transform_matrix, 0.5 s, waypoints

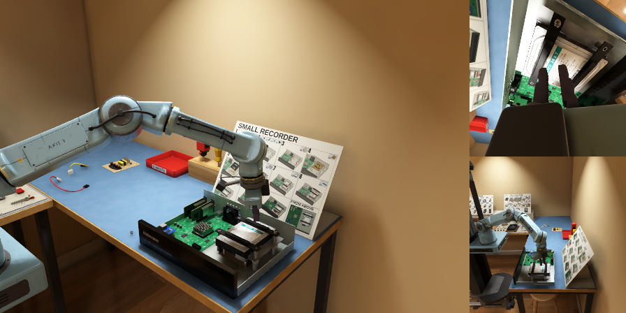R 643 -404 122, 8 -11 -99, -81 -58 0, 16. Base. Camera -118 -935 656, 72 58 -37, 63 -78 2
matrix: 0.574 -0.815 0.084 0.643 -0.807 -0.580 -0.112 -0.404 0.140 -0.003 -0.990 0.122; gripper: 0.016
base: 0.000 0.000 0.000

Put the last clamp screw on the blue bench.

matrix: 0.626 -0.774 0.101 0.659 -0.763 -0.634 -0.127 -0.455 0.162 0.003 -0.987 0.114
